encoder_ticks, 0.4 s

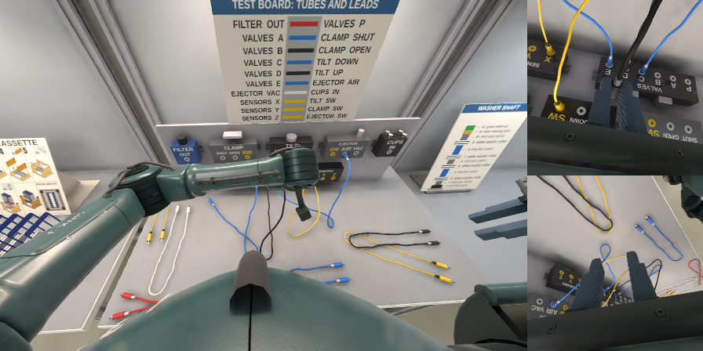R joints 120 118 -101 122 106 -97 -52, 260 -437 281, 19 34 -92, -88 47 -1, 28. L joints 70 1 -82 99 36 -101 87, 455 -82 204, 56 0 -83, 0 100 0, 11. Torso joints 499. Base. Head -3 45. Camera 110 -5 590, 71 -4 -71, -5 -100 0
3415,3394,903,3442,3250,942,1454,28,2839,2061,1119,3171,2457,901,3042,11,499,0,0,2048,2015,2560

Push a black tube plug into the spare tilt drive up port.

3415,3395,903,3441,3251,941,1454,28,2871,2023,1126,2952,2463,1045,2935,0,499,0,0,2048,2013,2559
